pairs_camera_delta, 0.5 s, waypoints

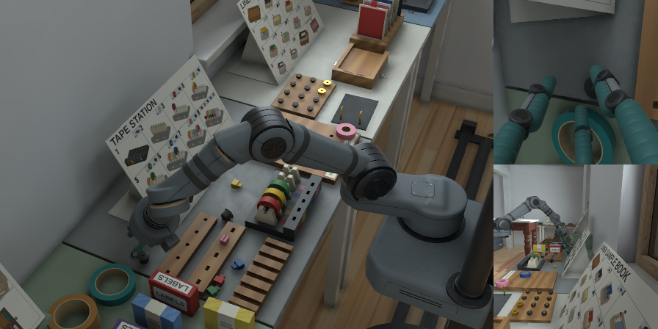R -258 190 1541, -34 41 85, 93 -1 38, 48. Base. Camera 1232, -1 -74 -67

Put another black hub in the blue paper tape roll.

position x=+2 y=+17 z=+14 rotation rx=+0.3 ry=-0.3 rz=+0.3 | base forward=+0 left=+0 turn_left=+0.0
